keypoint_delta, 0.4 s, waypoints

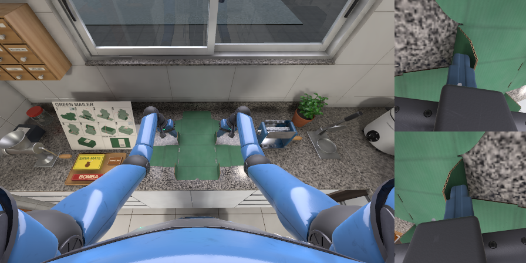R 132 793 521, -46 89 0, 89 46 1, 0. L -134 793 519, 46 89 0, 89 -46 1, 0. Base. Head -1 56. Camera 850, 0 82 57, 100 0 0

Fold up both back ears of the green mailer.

R448513499514509500524509500 L553512500481511500480508500 B500500500
